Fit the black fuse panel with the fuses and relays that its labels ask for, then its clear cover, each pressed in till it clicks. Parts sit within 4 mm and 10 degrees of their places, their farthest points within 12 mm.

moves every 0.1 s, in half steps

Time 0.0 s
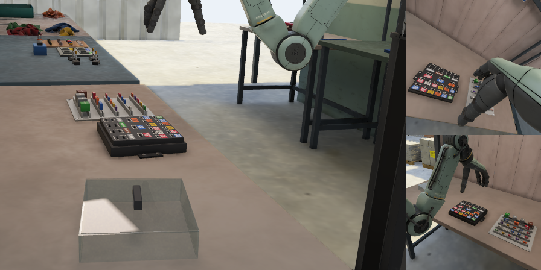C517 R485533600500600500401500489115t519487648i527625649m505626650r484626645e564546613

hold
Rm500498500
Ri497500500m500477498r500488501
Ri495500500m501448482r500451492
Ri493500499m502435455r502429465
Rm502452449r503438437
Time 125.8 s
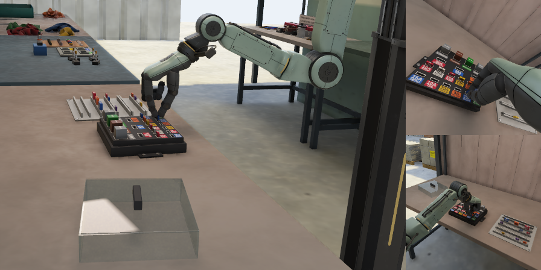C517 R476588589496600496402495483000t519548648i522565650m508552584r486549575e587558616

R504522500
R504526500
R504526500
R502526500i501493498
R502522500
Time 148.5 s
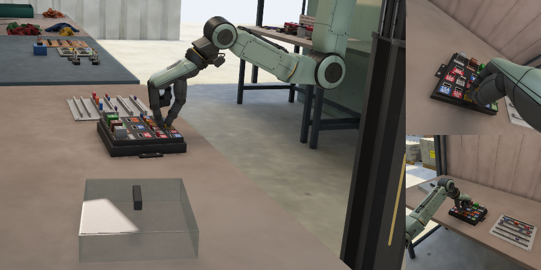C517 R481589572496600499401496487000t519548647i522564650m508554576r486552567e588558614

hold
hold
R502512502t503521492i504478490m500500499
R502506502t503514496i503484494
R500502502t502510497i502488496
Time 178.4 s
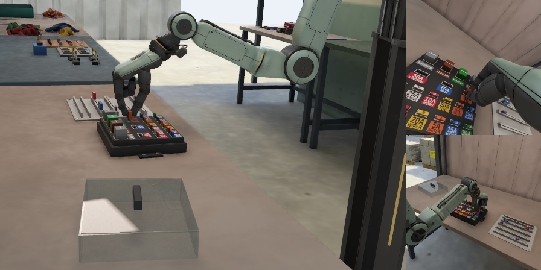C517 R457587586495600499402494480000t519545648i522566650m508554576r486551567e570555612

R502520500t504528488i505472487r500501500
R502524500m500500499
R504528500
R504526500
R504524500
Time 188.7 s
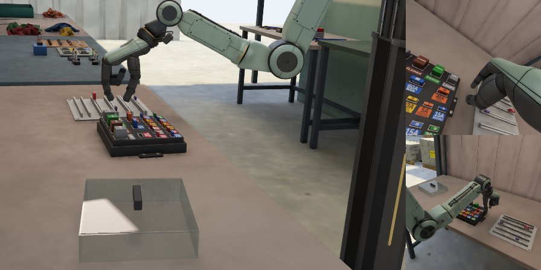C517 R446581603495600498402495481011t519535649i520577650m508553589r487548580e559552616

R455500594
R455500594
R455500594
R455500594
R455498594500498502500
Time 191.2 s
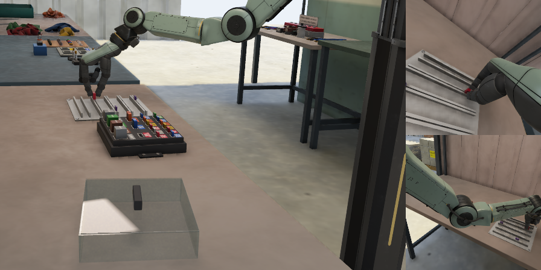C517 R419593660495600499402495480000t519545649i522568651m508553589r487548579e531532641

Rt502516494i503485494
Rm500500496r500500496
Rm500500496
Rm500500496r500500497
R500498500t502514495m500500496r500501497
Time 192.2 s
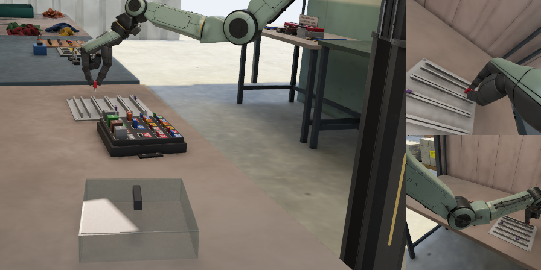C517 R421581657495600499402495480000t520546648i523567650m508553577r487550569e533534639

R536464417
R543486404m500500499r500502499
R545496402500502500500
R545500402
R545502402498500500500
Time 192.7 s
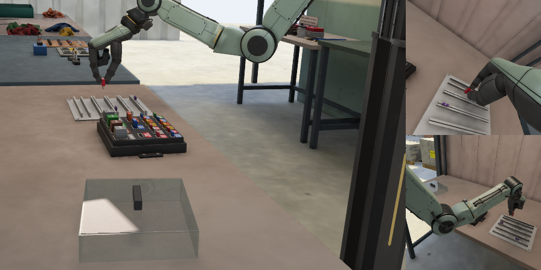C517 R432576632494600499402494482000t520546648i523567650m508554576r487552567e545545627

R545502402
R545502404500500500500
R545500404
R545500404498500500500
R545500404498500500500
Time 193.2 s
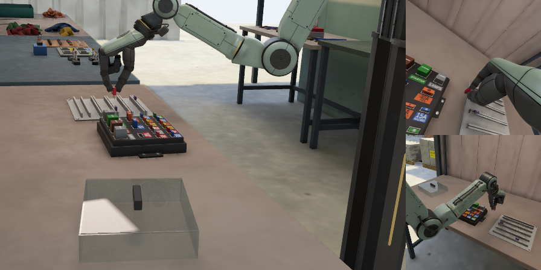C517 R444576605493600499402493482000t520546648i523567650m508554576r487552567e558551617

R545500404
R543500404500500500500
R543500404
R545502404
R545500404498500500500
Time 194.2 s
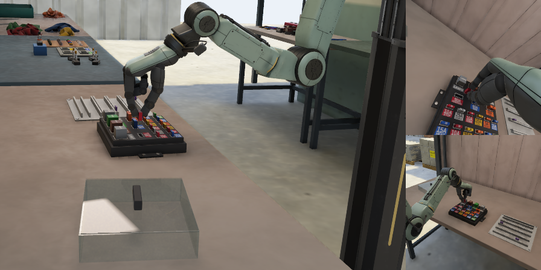C517 R467580556491600499402491483000t520546648i523567650m508554576r487552567e572555605

R507530487
hold
R500504502t503514496
hold
hold
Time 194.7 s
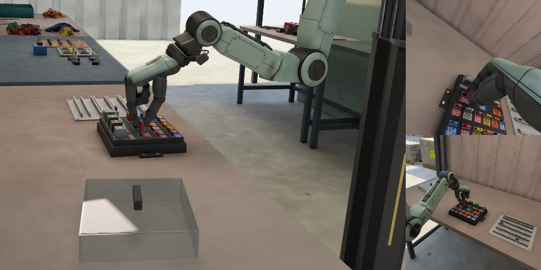C517 R468584554492600499402492483000t520545648i523567650m508554576r487552567e573555605

R500502500502502502500
R500506502502504502500
R500508500
R500508500
R500508500
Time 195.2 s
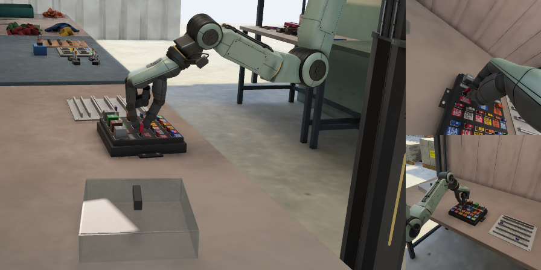C517 R468586554491600500402491485000t520546649i523567650m508554576r487552567e574555605

R500508500
R502512500
R502516502
hold
hold
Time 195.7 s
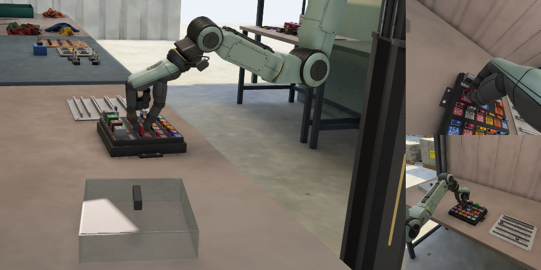C517 R468587554490600499402490485000t520546649i523567650m508554576r487552567e575555606

R502512500t504517494i502482493
R502516500t505527489i504473488m500500501r500499500
R502520502t505528488i505472487
R502526502t506528488i506471487
R504530502i505471486m500500499
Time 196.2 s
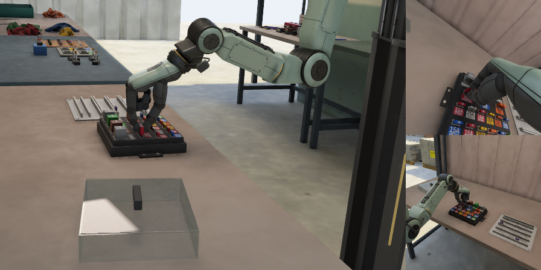C517 R468588554490599499402490485000t519547648i522567650m508554577r487551567e575556606

R504532502502500498500t504528488
hold
hold
hold
R502518502t502514495i502485495
R500512502t500501500i500499500
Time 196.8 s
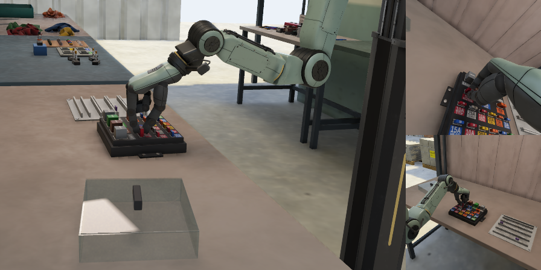C517 R469589554489599499402489484000t519547648i522568650m508554575r487551567e575556606

R500506500t500499500i500501500
R498500500
R498498502t500500499i500500499
R500494502t500500499i500501500
R500484500t500496500i499505500m500500501r500500501
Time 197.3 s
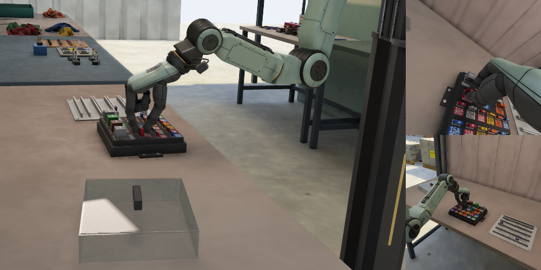C517 R468588554490600500402491484000t519544648i522570650m508554575r487551567e575556606

R500470498t501491500i499509500m500500502r500498506
R495448493500502500500t501491501m500499508r500499506
R487436485500504500500i499504500m500499505r500499506
R473444465500508498500t500498500m500499509r500499506
R461462448500510498500i500499500r500499506
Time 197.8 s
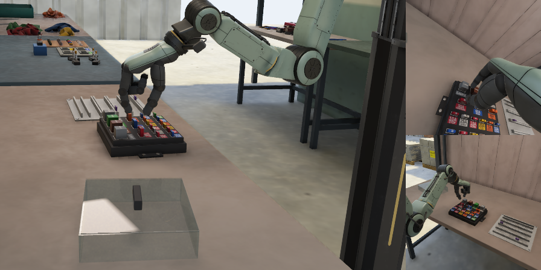C517 R465575550491600500401491488011t520535649i521578650m508552582r487549575e568553601

R457480444500512498500i500499500m499500506
R461494448500510498500
R471500463498508500500m500500503
R484500478498506500500m500500502
R493500491
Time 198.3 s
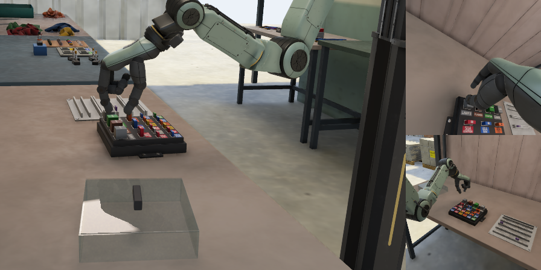C517 R457573539492600501400492497010t520535648i521577650m508552589r487549579e557547591

hold
R500500500
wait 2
Rt500495502i500507502m500500505
Rt499481503i501519502m499506525
Rt500468502i504532502m498532550
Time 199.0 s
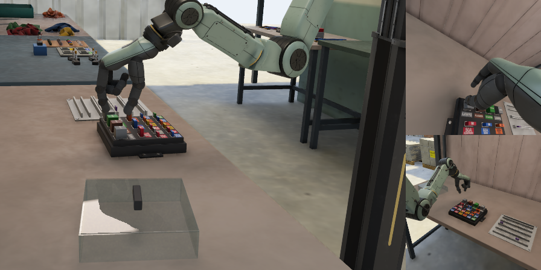C517 R456573538492600500400492497020t519529650i521585652m508552597r487549579e557547590

Rt500459498i508535499m497559553
Rt501469497i507529497m500566534
Rt500482497i506517497m503539511
Rt500493498i503507498m503521500
Ri502503499
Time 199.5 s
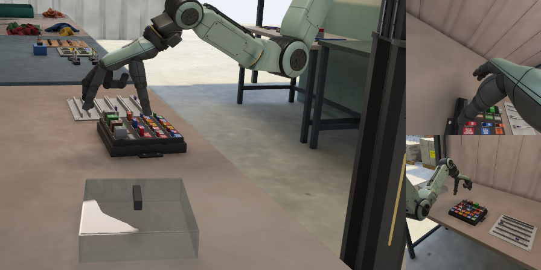C517 R456573538492600500400492497115t519488648i530624649m508620650r487549579e557547590

Rt500499500
B501500502
Rm500501500 B503500511
B506500524
R500502498 B509500536
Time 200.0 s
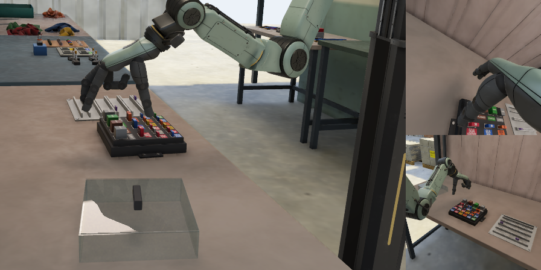C517 R458572533492600500401492493115t519487647i531625649m508625650r487549579e556547588

R500502496 B512500546
B514501553
R500500498 B516501558
B516501558
B515501556
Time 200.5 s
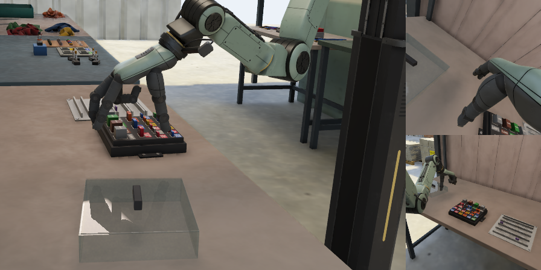C517 R470573502492600498404492474115t519487647i531625649m508626650r487549579e556547576

B513501552
B512501544
B509500534
B506500522
hold
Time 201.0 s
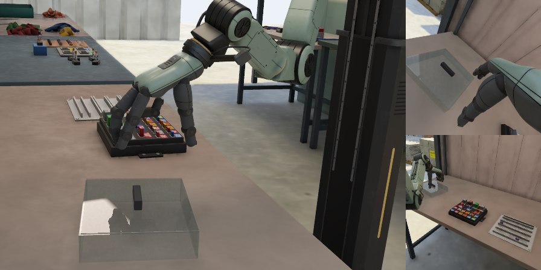C517 R484573481493600498409492459115t519487647i531625649m508626650r487549579e557547567

R498498504
hold
hold
hold
hold
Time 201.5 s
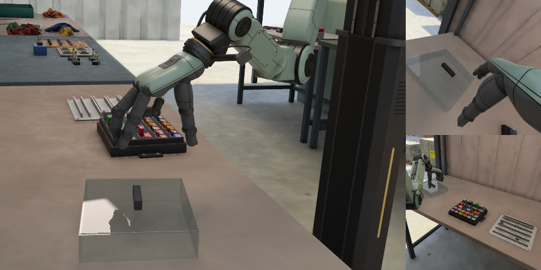C517 R483573481493600497409492459115t519487647i531625649m508626650r487549579e557547568

R498500496t500505501i500494501m500496500
R499500492500502500500t500508501i500491501m500493500
R497500486500504500500t500511501i500489500m500490500
R496502480500506500500t500511501i500490500m500489500
R494502473500506498500i500490499m500489500
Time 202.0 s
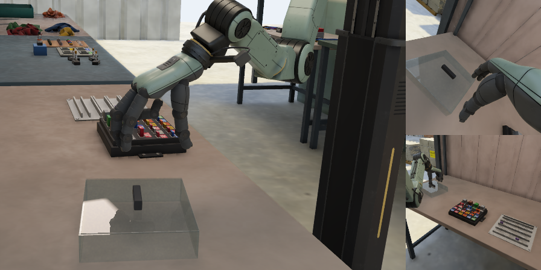C517 R483573478493600498408492462098t519497650i531613650m508615650r487549579e556545565

R493502467500508498500t500505499i500489500m500489500
R492502461500510498500t500503498i500489500m500489500
R492504459500512498500t500506499i500489500m500489500
R490504455500512500500t500508500i500489500m500489500
R490504455500512500500t500510500i500489500m500489500
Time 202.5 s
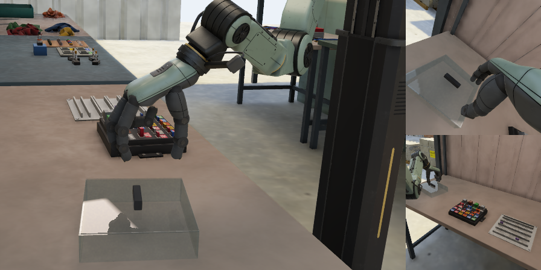C517 R480574468495600499404494471071t520507649i530596650m508598650r487549579e552539554

R490504455500512498500t500511500i500489500m500489500
R490506457500510498500t500511500i500489500m500489500
R492506461500510500500t500511500i500496500m500494500
R493508465498508500500t500510500i500496500m500495500
R493508469498508500500t500511500m500496500
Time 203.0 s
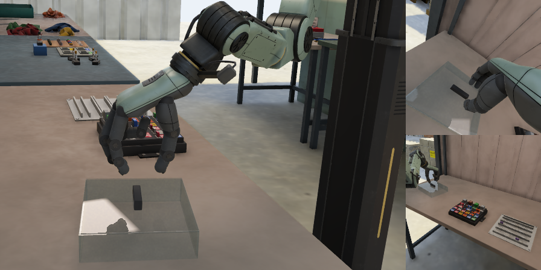C517 R478576456496600500402496481042t520523649i531584650m508585650r487549579e549529543

R494510475500506500500t500505499i500495499m500496499
R496510484500504500500t500499500i500499500m500499500
R499512490t500501500
R500510496498502500500t500504499i500500501m500499500
R500508500t501515497i499494499m500494498r500500497
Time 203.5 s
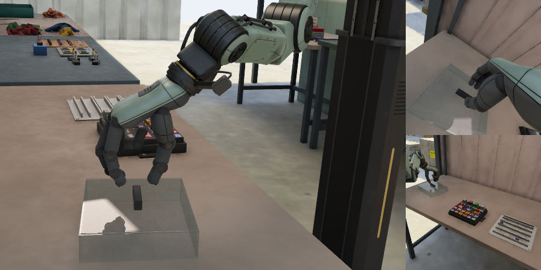C517 R477579452496600500401496485034t520529649i531581650m508582650r487549579e547524538

Rt500502500i500501500m500500501r500499500
Rm500501501
Ri501504501m500503501r500500502
hold
R500502500t500501500i500499500m500498500
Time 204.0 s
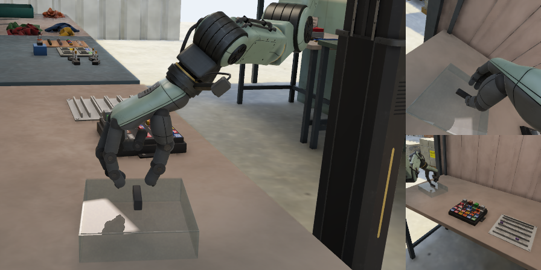C517 R477580452496600499401496485031t520531648i531582650m508581650r487548580e547524538

R502514500t500505500i500495500m500495500
R504524500500498500500i500494500
R504530500i500495500m500495500
R502526500t500503500i500494500m500495500
R500516500t500503500i500494500m500495500
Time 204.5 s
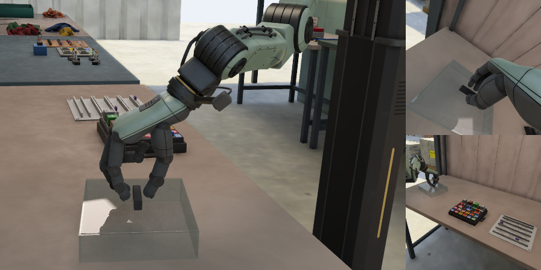C517 R478586452496600499401496484020t520536648i531575650m508575650r487549580e547524538

R500508500t500503500i500494500m500495500
Rt500504500i500494500m500495500
Rt500504500i500494500m500495500
Rt500504500i500499499m500498500
Rt500508498i499495498m500497498r500500499
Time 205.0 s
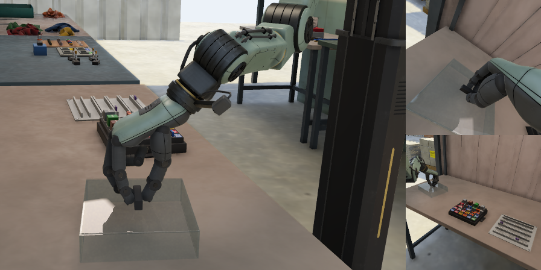C517 R478586452496600499401496484010t520539649i531568651m508569650r487549580e547524538

Rt501518494i498491496m500493496r500500496
Rt502525490i497487495m499489494
Rr500500496
Ri497486495m499488494r500500497
Rr500500497
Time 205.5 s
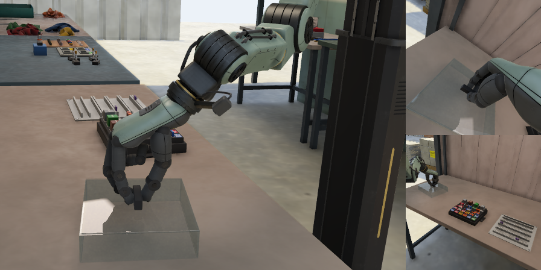C517 R478587452496600499401496484008t519542648i530568650m508568649r487549575e547524538

Rr500500497
Rt503524491m499488495r500501497
hold
R500492500r500501497
R500480500
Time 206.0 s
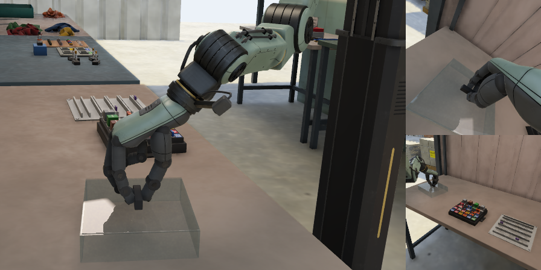C517 R478586452496600499401496484008t519541648i530568650m508568650r487550571e547524538

R500460502r500501497
R500436504
R498424518
R496426538500498500500
R494446562
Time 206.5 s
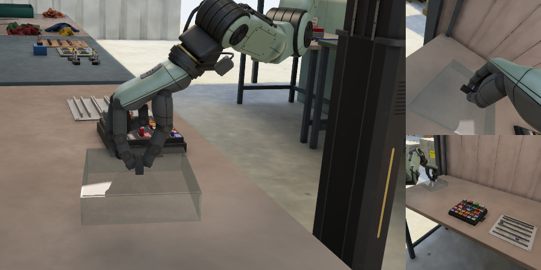C517 R477571456496600499401496483008t519541648i530568650m508568650r487551568e548527542

R490470581502496498500
R489490593502496498500
R489498597500496500500
R489500597500496500500
R489500597502496498500
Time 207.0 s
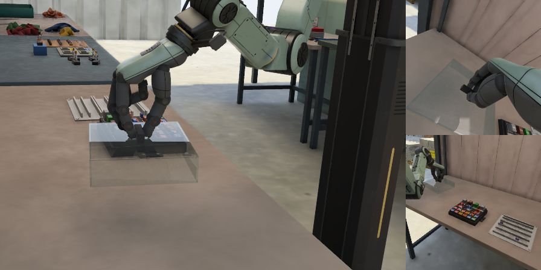C517 R475567480496600498402496480008t519541648i530568650m508568650r487551568e550541559

R489500597
R489502597502496500500
R489500597
R491500596500496500500
R491498596
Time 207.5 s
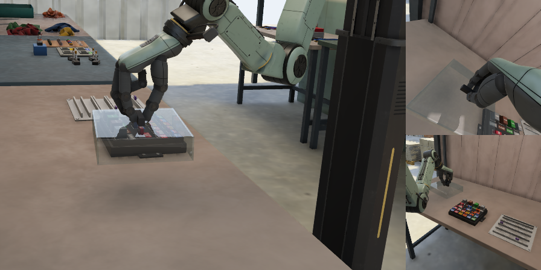C517 R472567504496600499403496476008t519541648i530568650m508568650r487551568e554549576

R489500595502496498500
R489500593
R489500593502496500500
R491498594
R491498596500496500500
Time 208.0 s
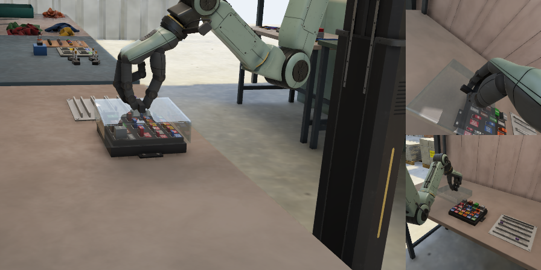C517 R469567533496600499404496473007t519541648i530568650m508568650r487551568e559554590

R491498596
R489498595502496500500
R489500593502496500500
R491500592
R492502584500498500500
